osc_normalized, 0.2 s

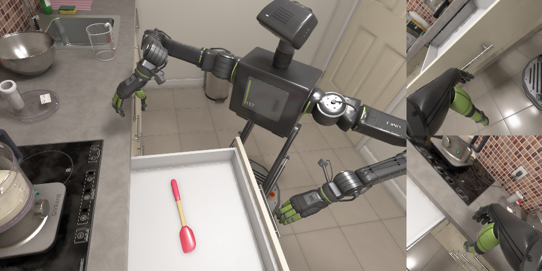R 430 -361 986, 0 -1 -100, 87 -49 0, 60, tips 15 9 124, 21 85 126, 4 85 125, -13 85 122, -28 87 109. L 304 284 772, 0 0 -100, -70 71 0, 96, tips 15 12 123, 21 -104 125, 4 -106 125, -13 -106 122, -28 -104 102. Camera 856 201 1585, -59 -35 -73, -57 82 7

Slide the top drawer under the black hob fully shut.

[0.000, 0.000, 0.000, 0.000, 0.000, 0.000, -0.27, 0.000, 0.000, 0.000, 0.000, 0.000, 0.000, 0.000, 0.000, 0.000, 0.000, 0.000, 0.000, 0.000, 0.000, 0.000, 0.006, -0.002, -0.006, 0.000, 0.000, 0.000, -1.00, 0.000, 0.000, 0.000, 0.000, 0.000, 0.000, 0.000, 0.000, 0.000, 0.000, 0.000, 0.000, 0.000, 0.000, 0.000]
